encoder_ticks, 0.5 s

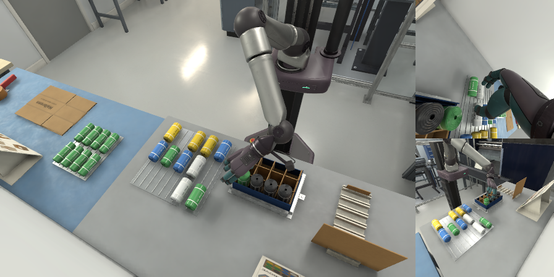R joints 25 55 45 91 76 -67 -97, 643 -83 166, -8 -46 -88, 91 -40 13, 53, tips 15 13 124, 24 80 125, 7 81 125, -10 40 66, -22 39 60. Torso joints 756. Base. Camera 1073 85 955, -55 -31 -78, -37 92 -11
2334,2674,2563,3086,2912,1288,948,53,15,13,124,24,80,125,7,81,125,-10,40,66,-22,39,60,756,0,0,2048

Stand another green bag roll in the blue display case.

2400,2798,2541,2900,3008,1276,1248,52,15,13,124,24,80,125,7,81,125,-10,40,65,-21,39,60,756,0,0,2048
